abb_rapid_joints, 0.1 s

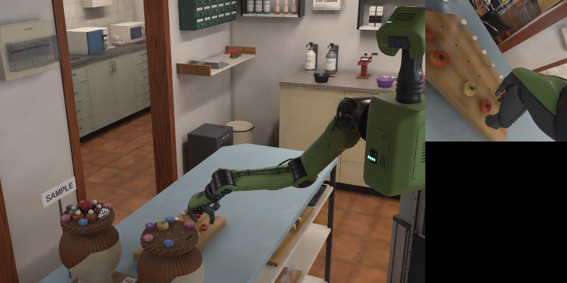R joints 6 39 92 -83 38, 447 -511 871, -25 -26 -93, 72 -69 0, 30, tips 15 15 124, 15 78 125, 6 44 75, -10 40 66. Torso joints 762. Base. Camera 979 1012 1734, -33 -88 -33, -93 36 -3
MoveAbsJ [6.0,39.2,91.5,-82.7,37.9], vmax, fine, tool0;
g_MoveTo 30.5;
Set_thumb [15.0,15.4,124.3];
Set_index [15.2,78.2,125.2];
Set_middle [5.8,43.7,74.5];
Set_ring [-9.8,40.3,66.0];
Set_torso [761.6];
Set_base [0.0,0.0,0.0];

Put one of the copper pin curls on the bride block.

MoveAbsJ [4.7,38.6,89.9,-78.2,36.3], vmax, fine, tool0;
g_MoveTo 25.5;
Set_thumb [15.0,19.4,124.3];
Set_index [15.2,73.2,125.2];
Set_middle [5.8,43.7,73.8];
Set_ring [-9.9,40.4,65.8];
